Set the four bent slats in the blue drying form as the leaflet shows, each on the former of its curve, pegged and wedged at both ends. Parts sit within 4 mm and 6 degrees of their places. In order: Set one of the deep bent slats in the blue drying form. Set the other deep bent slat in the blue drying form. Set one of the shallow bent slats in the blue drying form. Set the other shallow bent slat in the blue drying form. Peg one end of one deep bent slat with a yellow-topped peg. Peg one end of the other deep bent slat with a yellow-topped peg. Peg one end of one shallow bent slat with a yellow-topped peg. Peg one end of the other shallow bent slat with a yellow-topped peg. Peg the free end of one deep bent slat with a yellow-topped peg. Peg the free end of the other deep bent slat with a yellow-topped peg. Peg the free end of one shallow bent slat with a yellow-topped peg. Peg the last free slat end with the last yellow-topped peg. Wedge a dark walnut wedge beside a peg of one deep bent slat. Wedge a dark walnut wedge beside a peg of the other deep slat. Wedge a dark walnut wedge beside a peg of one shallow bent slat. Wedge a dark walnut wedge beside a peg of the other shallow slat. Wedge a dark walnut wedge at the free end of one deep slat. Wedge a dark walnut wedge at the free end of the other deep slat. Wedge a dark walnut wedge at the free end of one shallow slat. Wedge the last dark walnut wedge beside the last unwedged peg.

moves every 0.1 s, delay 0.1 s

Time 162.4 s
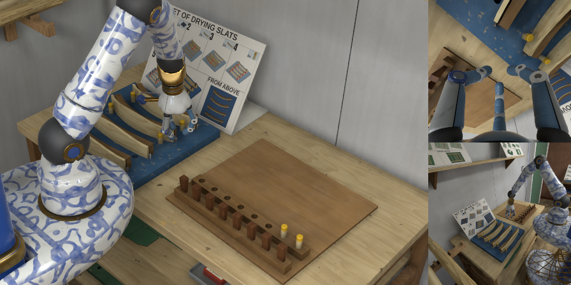C537 R476775633504600508551491585032t500476646i521512647m479512647e461650576

R536500458498510502500
R536500458498510502500
R536500458498510501500
R536500458498510501500
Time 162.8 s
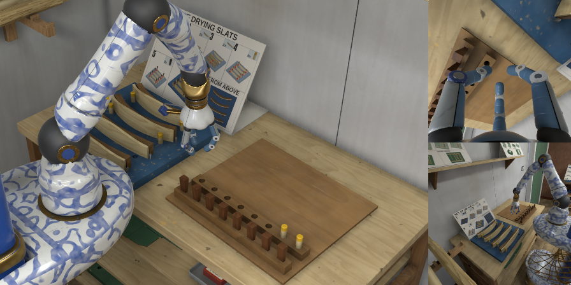C537 R491775615503600506563494578032t500476646i521512647m479512647e466649566

R537500458497510501500
R537500458497510501500
R536500458498509501500e513506477
R536500458498509501500
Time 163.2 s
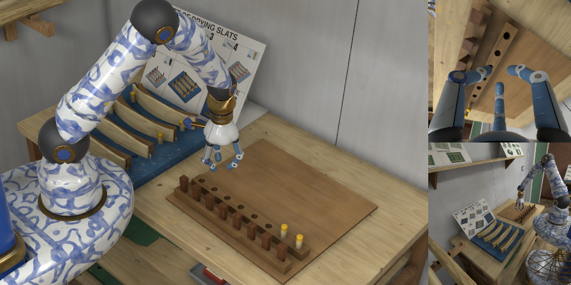C537 R508775595501600502575498566032t500476646i521512647m479512647e470650557

R536500457498510501500
R536500458498510501500
R536500458498510501500
R536500458498510501500
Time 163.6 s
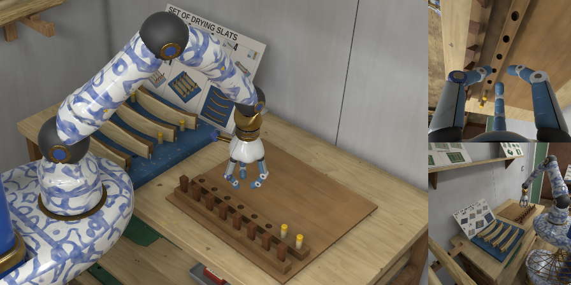C537 R523775577499600500583501555032t500476646i521512647m479512647e476654547

R536500458498510501500
R534505461498509501500
R530515465498508501500
R522521474499506500500
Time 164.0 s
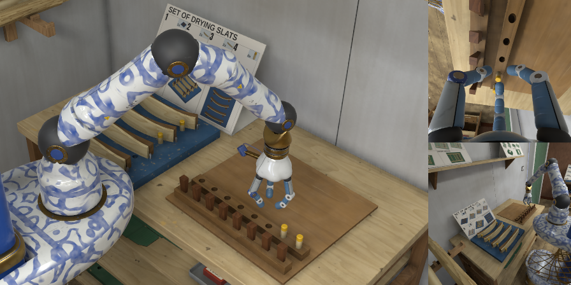C537 R536775561496600498590504544032t500476646i521512647m479512647e482660541

R511521487e512517493
R503514497
R500507500
hold
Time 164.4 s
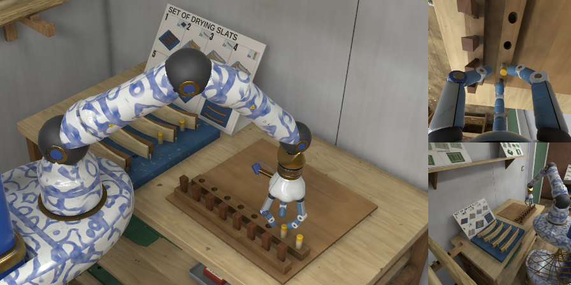C537 R543783552495600497592506538032t500476646i521512647m479512647e487667538

hold
hold
hold
R500505500
R500511500
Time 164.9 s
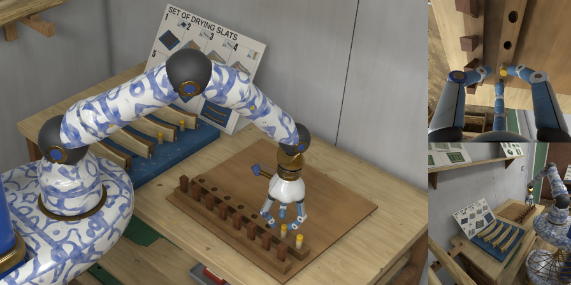C537 R543784552496600497592505538032t500476646i521512647m479512647e487668538

R500514500500501500500
R500512500
R500507500
hold
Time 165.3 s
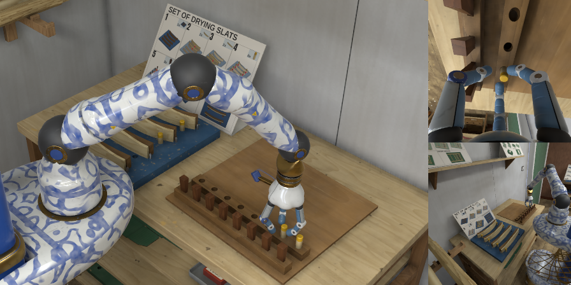C537 R543789552496600497593505537032t500476646i521512647m479512647e489670538

hold
Rt500502500i497499500m503498500
Rt500508500i495498500m505497500
Rt500510500
Rt500505500i495497500m505497500
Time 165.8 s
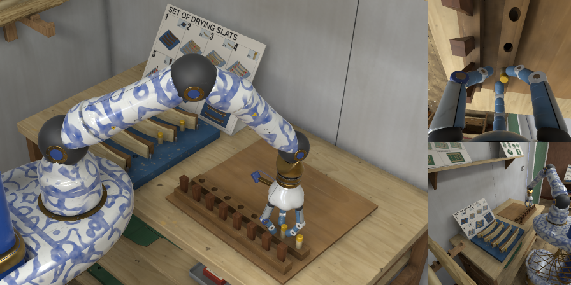C537 R543789552496600497593505537025t500480646i518511647m482510647e489671538

Rt500504500i495497500m505497500
Rt500501500i498499499m502499499
Rt500504498i495497497m505497497
Rt500505498i494497496m506497496
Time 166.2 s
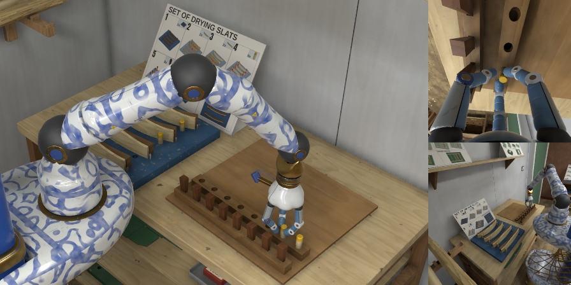C537 R543789552496600497593505537016t500485646i515508647m485508647e489671538

R500499500t500505498i493496497m507497497
R500492500
R499483500i494498498
R499468500
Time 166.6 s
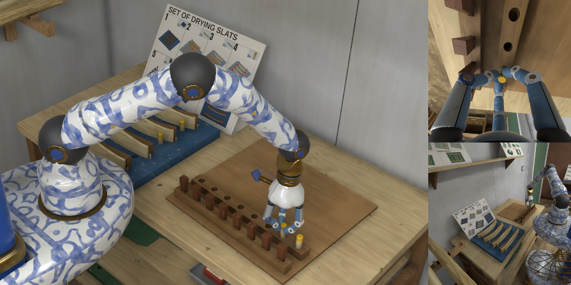C537 R543787552496600497593505537011t500490644i514506646m486506646e489670538

R497457502500499500500
R486460511500497500500
R473471521500496500500
R464485529501494499500
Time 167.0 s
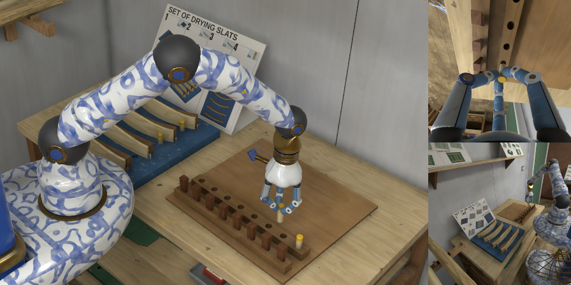C537 R539772555497600497592504540010t500491644i514506646m486506646e482660539

R459495533501493499500
R457500534501493500500e481483511
R457500534501493500500e482485511
R457500534501493500500e482486513
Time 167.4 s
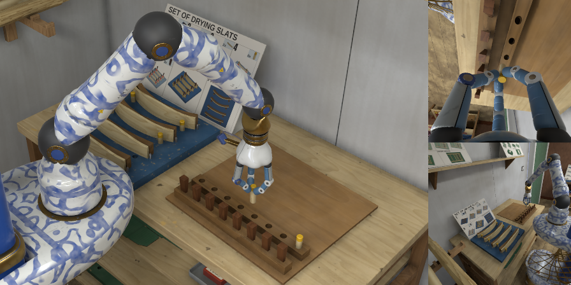C537 R522770569499600498587502548010t500491644i514506646m486506646e472651544

R457500534501493499500e482487515
R457500534501493499500
R457499533501493500500
R457499534501493500500
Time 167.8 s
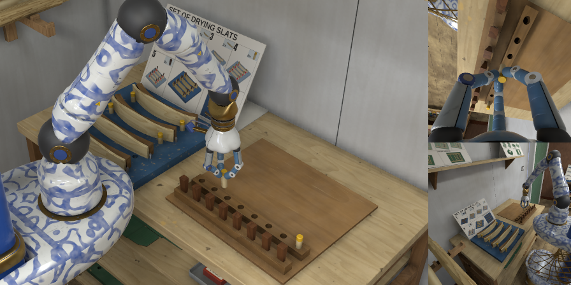C537 R507770582501600499583500556010t500491644i514506646m486506646e464645551

R457500534501493500500
R457500534501493500500
R457500533502493500500
R457500533502493499500
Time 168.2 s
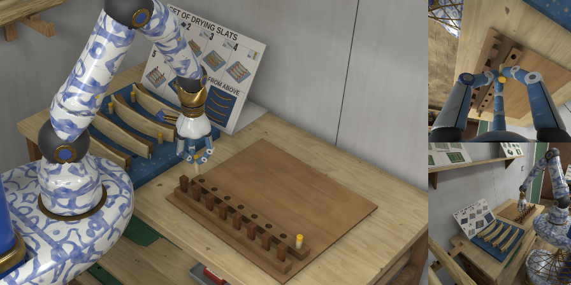C537 R487769598502600500576498565010t500491644i514506646m486506646e457642558

R456500534501493499500
R456500534501493500500
R457500533501494500500e490500516
R457500533502494500500
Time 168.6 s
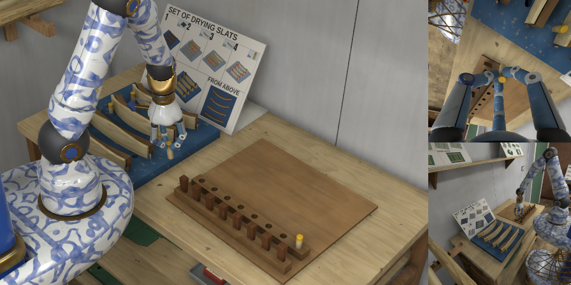C537 R469770613504600502569496572010t500491644i514506646m486506646e450641567

R457500534502493499500
R457501533501493499500
R458505531501493500500
R469520523501495500500
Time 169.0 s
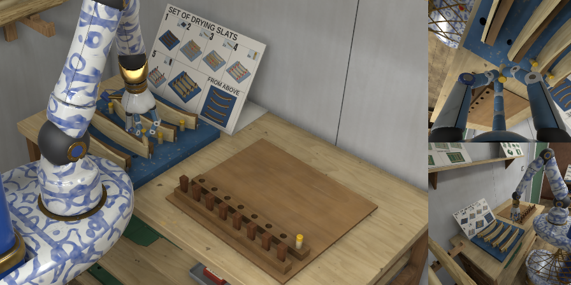C537 R451770627505600504561494579010t500491644i514506646m486506646e445642575

R482534515501497500500
R492533507
R498523501
R500511499
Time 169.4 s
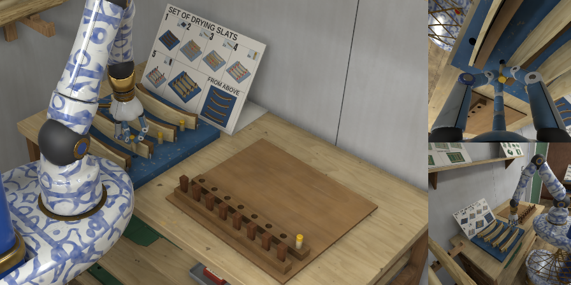C537 R444781633505600504558494581010t500491644i514506646m486506646e444648589

hold
hold
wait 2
R500502500
R500505500501500501500
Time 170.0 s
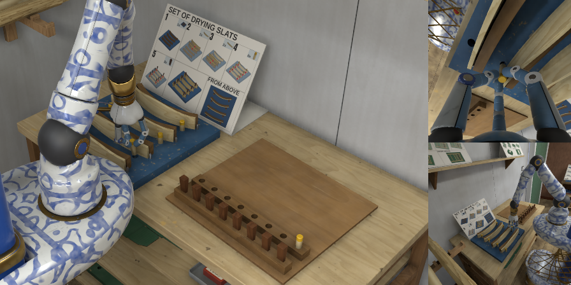C537 R444784633505600505558493581010t500491644i514506646m486506646e444650591

R501507501
R501507501
R500506501
R500504500
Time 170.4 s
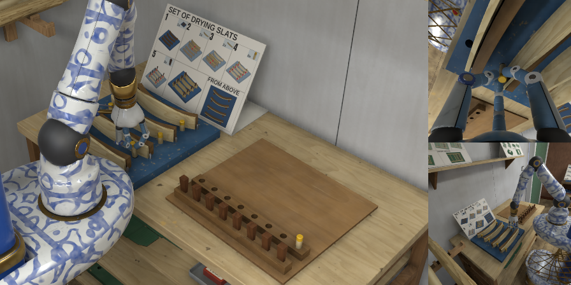C537 R444786633505600505558493581010t500491644i514506646m486506646e444651593

R500502500
hold
hold
hold
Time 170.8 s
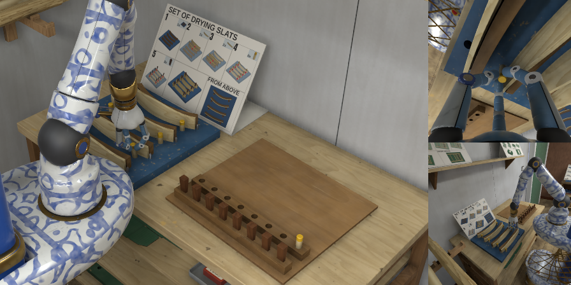C537 R444788633505600506558493581010t500491644i514506646m486506646e444652594

Rt500499500i495499498m505499498
Rt500495501i498501499m502501499
Rt500491502i502504500m497504500
Rt500490502i503504501m496505501
Ri503504501m496504501
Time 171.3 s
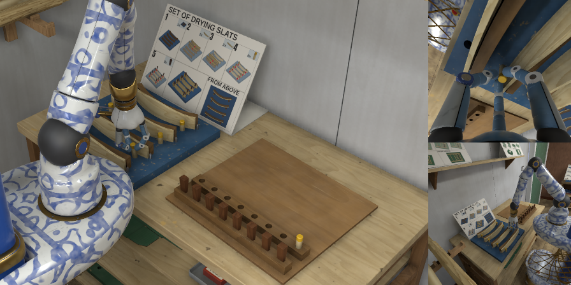C537 R444788633505600506558493581015t500486645i515507646m485507646e444652594

hold
R500496500i501501500m499501500
R501490500
R502480498
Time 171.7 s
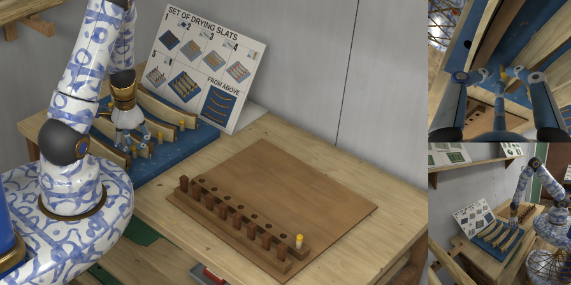C537 R444787633505600506558493581025t500479646i517511647m482510647e444652594

R504470497
R514470489500502500500t500497500i503501500m497501500
R529482477499504500500
R540493469499506501500i503501500e518493472
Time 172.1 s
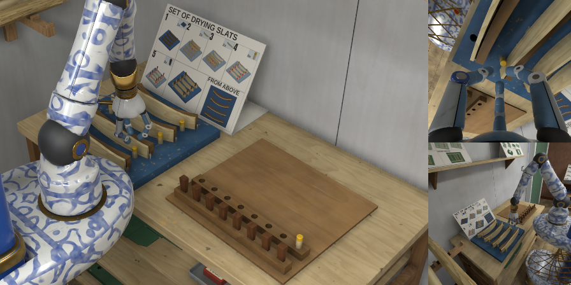C537 R445778632505600506558492581026t500479646i518511647m482511646e445645584

R544498466499506502500
R545499465498506501500
R544500465498507501500
R543500465498507501500
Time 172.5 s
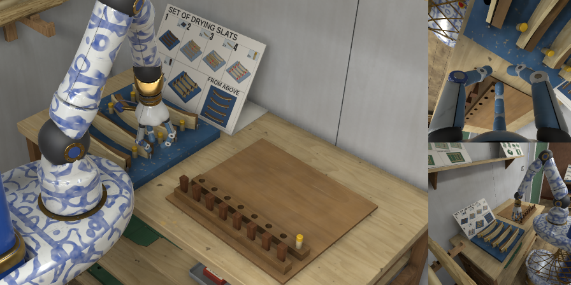C537 R464775617503600504566495575032t500476647i521512647m479512646e452643572

R544500465499506501500
R544500465499506500500
R544500465498507500500
R544500465498507501500
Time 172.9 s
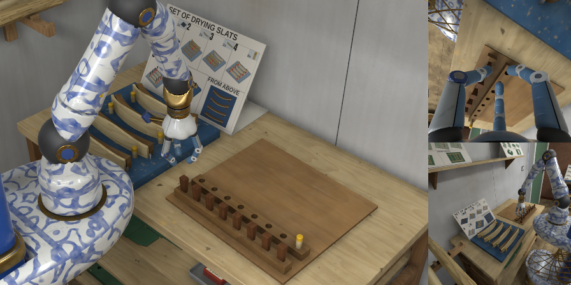C537 R482775602501600502573497569032t500476647i521512647m479512646e459644562

R544500465498506501500e518507476
R544499465499506501500
R544500465499507501500
R544500465498507500500
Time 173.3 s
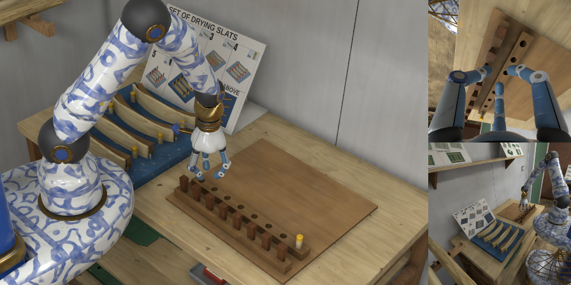C537 R500775587499600500579501561032t500476647i521512647m479512646e467647552

R543500465498506500500
R543499465499506501500
R544500465499507501500
R544500465498507500500
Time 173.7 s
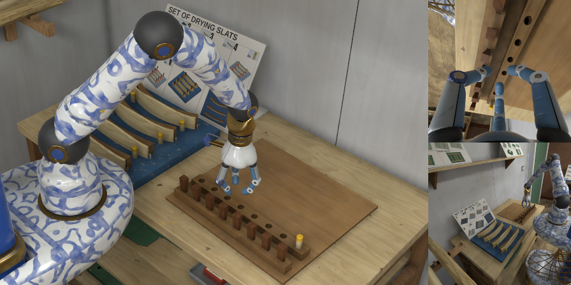C537 R516775573497600499584503555032t500476647i521512647m479512646e473652544

R543500465498506500500
R543500465499506500500e518521483
R543500465499507501500e518523483
R541505466499507501500e519526487
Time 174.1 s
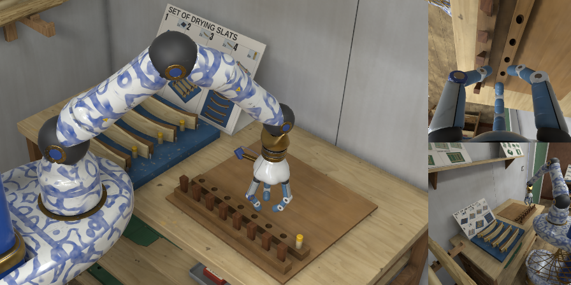C537 R534775558495600497588505546032t500476647i521512647m479512646e481660537

R537514470499506500500e521530491
R527520478499504500500e518528494
R513521489e512519498
R504516498499500499500e506510500
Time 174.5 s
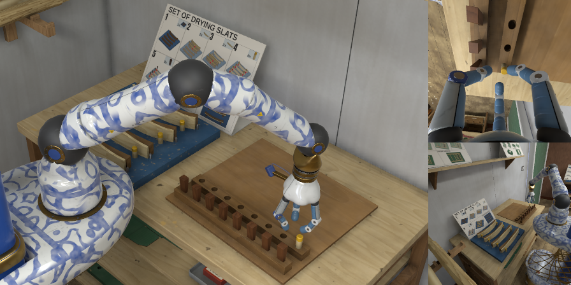C537 R551780544493600497592508538032t500476647i521512647m479512646e489672532

hold
hold
hold
hold
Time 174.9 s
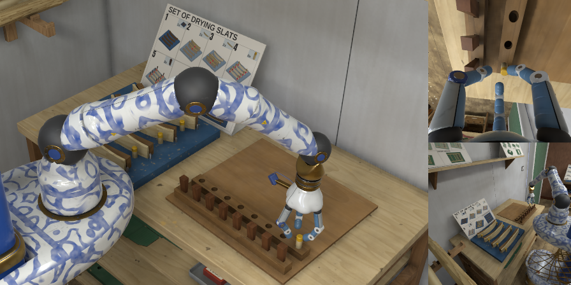C537 R552784543493600496592508538032t500476647i521512647m479512646e491675532

hold
R499506500
R499511500
R500514501
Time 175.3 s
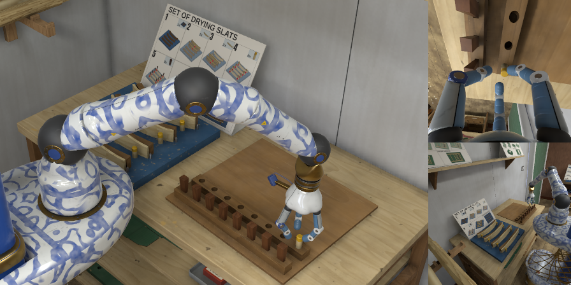C537 R552785543493600496592508538032t500476647i521512647m479512646e491675532

R500512501500500499500
R499508500
hold
hold
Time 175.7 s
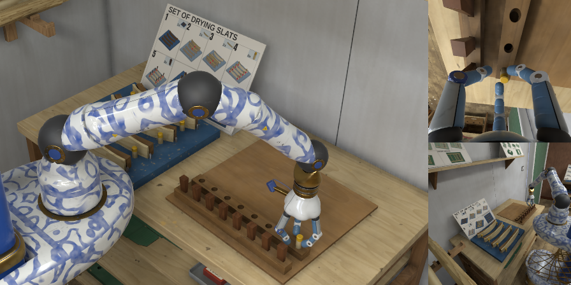C537 R552790543494600496592507538032t500476647i521512647m479512646e492677532

Rt500503500i498499500m502499500
Rt500505500i496498500m507496500
Ri496498500m508495500
Rt500505500i496498500m504498500
Rt500505500i496498500m504498500
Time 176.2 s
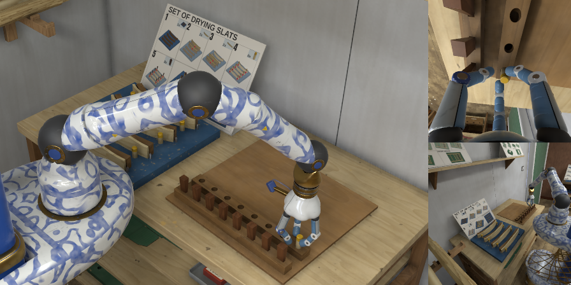C537 R552790543494600496592507538022t500481646i518510647m485508647e492677532

Ri496498500
Rt500501499i498499499m502499499
Rt500502498i495497497m506497497
R500499500t500503498i494497496m507497496
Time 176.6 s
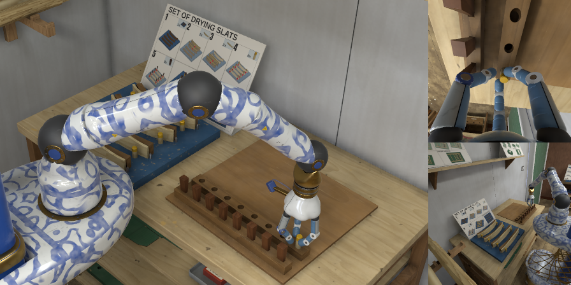C537 R552790543494600496592507538016t500485646i515508647m486507647e492677532

R500492500t500504499i493497497m507497497
R500482500
R499467500
R496456502
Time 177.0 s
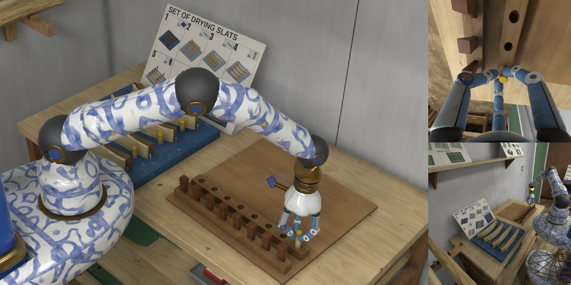C537 R552785543494600496592507538011t500489645i515507646m487505646e491675532

R483461511500498500500
R469473521500495500500
R460486528501494500500
R455495530501494500500
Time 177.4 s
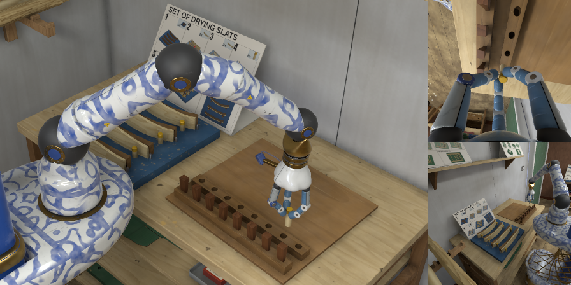C537 R543770549496600496591506542011t500489645i515506646m487505646e483663534

R453500531501494500500e478477509
R453500532501493500500e479480509
R454500531501493499500m507499497
R454500531501494499500
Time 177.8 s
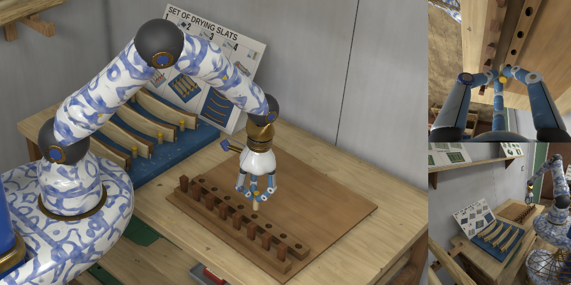C537 R526770561497600497587504549011t500489645i515506646m487505646e473652539

R453500531501494500500
R453500530501494500500
R453500530501494500500
R453499531502494500500
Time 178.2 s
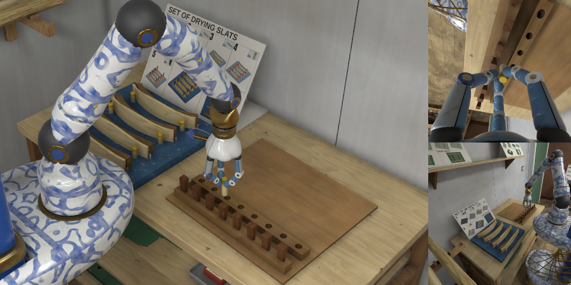C537 R504770576500600498582502557011t500489645i515506646m487505646e464645546

R454499531502494500500
R454500531501493500500
R453500531501493500500e485494514
R453500531501494500500
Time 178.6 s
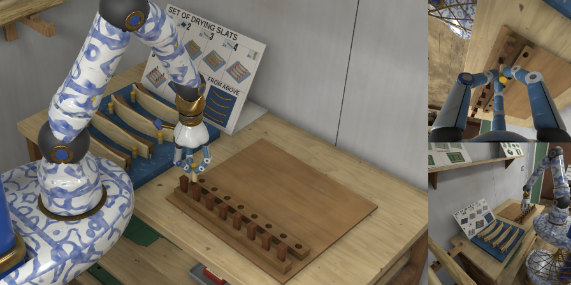C537 R485770589501600499576500565011t500489645i515506646m487505646e455640553

R453500530501494500500
R452500530501494500500
R452500528501494500500
R451500527502493500500
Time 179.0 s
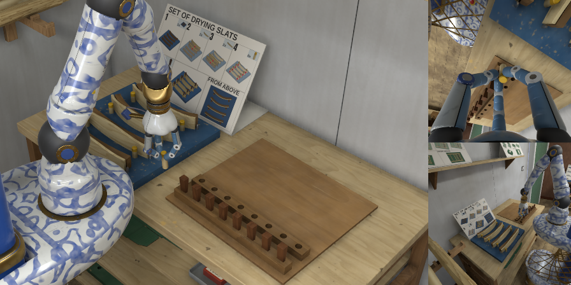C537 R465770602502600500570498571011t500489645i515506646m487505646e448638560

R449500525502493500500
R448500523501494500500
R447501520501494500500
R449504516501494500500
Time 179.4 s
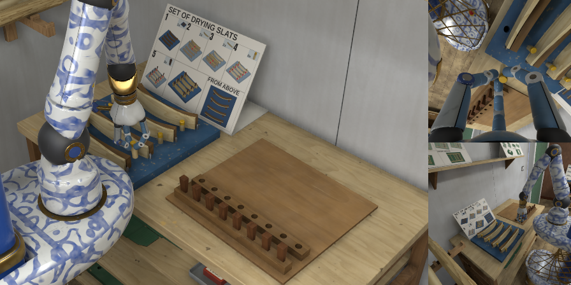C537 R444770612504600502563496578011t500489645i515506646m487505646e440637568

R460519511501495501500
R473533507501497501500e499517541
R487533504
R495523501
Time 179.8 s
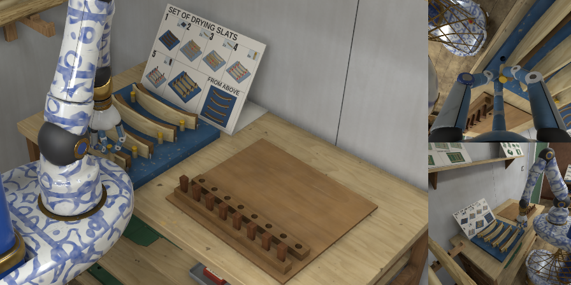C537 R429779617504600503558495581011t500489645i515506646m487505646e436641580

R499511499
hold
R501500499
hold
